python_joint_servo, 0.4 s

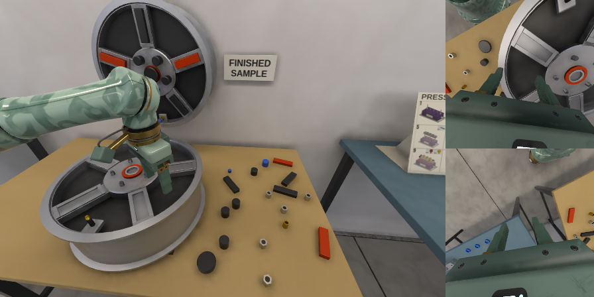R joints 115 84 -77 116 162 -147 94, 391 -421 282, 1 0 -100, 0 100 0, 50. L joints 113 67 -85 125 145 -124 82, 415 290 228, 1 1 -100, 35 94 1, 68. Torso joints 235. Base. Head 21 34. Camera 194 32 527, 77 30 -56, 37 -93 0
right.servo_j([2.012, 1.463, -1.336, 2.024, 2.836, -2.565, 1.643])
right.gripper.move(0.050)
left.servo_j([1.977, 1.168, -1.487, 2.180, 2.523, -2.162, 1.432])
left.gripper.move(0.068)
torso.move(0.235)
base.move(0.000, 0.000, 0.000)
head.move(0.374, 0.599)

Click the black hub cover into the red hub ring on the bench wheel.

left.servo_j([1.952, 0.939, -1.524, 2.314, 2.423, -2.003, 1.693])
head.move(0.375, 0.601)
